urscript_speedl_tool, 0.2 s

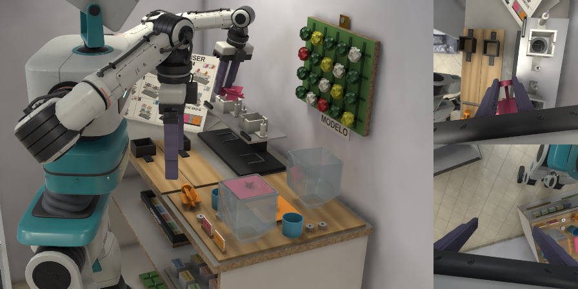R -75 527 1127, 0 100 0, 2 0 100, 128. L 31 657 1945, -24 97 9, 78 13 61, 30. Base. Camera 908, 1 40 92, 100 -2 0

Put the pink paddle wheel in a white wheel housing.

speedl(in_tool([0.000, 0.000, 0.000, 0.00, 0.00, 0.00]), a=5) # right
rq_move(0) # right
speedl(in_tool([0.056, 0.019, 0.014, 0.19, -0.05, -0.66]), a=5) # left
rq_move(255) # left
set_base([0.000, 0.000, 0.00])
